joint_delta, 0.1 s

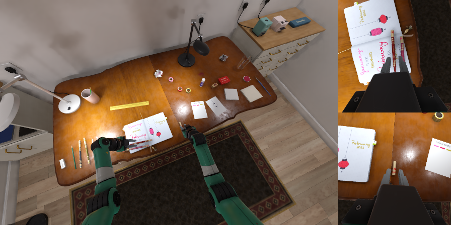R joints -7 11 69 5 -48 -10, 440 -130 57, 52 13 -85, 25 -97 0, 22. L joints 17 19 64 -156 86 75, 364 211 69, 9 -40 -91, -99 -10 -5, 22. Torso joints 461. Base. Camera 255 -7 842, 36 -4 -93, -12 -99 0

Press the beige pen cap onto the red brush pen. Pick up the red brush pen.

R500499506500494501500 L500499507500505503500 T496 B500500500
